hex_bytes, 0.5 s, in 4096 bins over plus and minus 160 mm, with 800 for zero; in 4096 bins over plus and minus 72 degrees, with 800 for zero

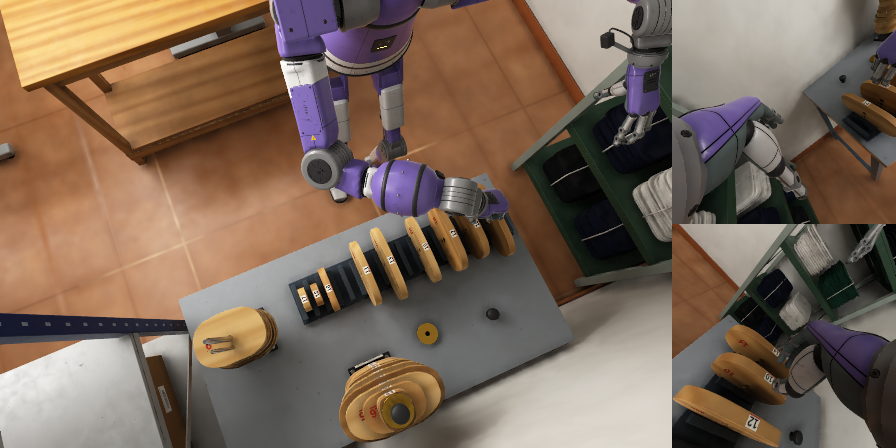R 357 1015 263, 10 97 -24, 92 0 39, 26, tips 15 27 124, 24 67 125, 6 68 125, -10 40 66. L 609 864 452, 0 100 0, -28 0 96, 96, tips 15 12 123, 21 -106 124, 4 -106 125, -13 -107 122. Base. Camera 1187, 0 97 23, 100 0 0

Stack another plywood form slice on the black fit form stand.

8418019EC800800800D5980083D8037FF7C67FF8007C0801800800800800800800800800800000800800800800800800800800800800800800800800800
